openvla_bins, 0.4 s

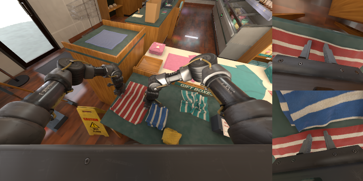R 94 131 755, -5 56 83, -41 74 -53, 36. L -128 45 817, 5 60 80, 42 -74 53, 36. Base. Head 0 54. Camera 1504, 0 -58 -81

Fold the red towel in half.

128 129 128 128 129 128 74 128 128 127 129 128 128 70 128 128 128 128 128
